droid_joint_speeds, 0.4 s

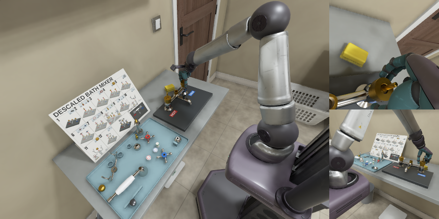R joints 30 31 15 97 -48 24 56, 592 -197 926, -1 0 -100, 81 -58 -1, 48, tips 15 15 124, 23 78 125, 6 78 125, -10 41 64, -21 39 59. Torso joints 632. Base. Camera 121 470 1504, 50 -50 -71, -76 -65 -9

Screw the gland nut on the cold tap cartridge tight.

[1.25, 0.66, 1.51, -0.21, 0.32, 0.31, -2.22, 0.50, 0.000, 0.000, 0.000, 0.000, 0.000, 0.000, 0.000, 0.000, 0.000, 0.000, 0.000, 0.003, 0.000, 0.000, 0.000, 0.000, 0.000, 0.000, 0.000]
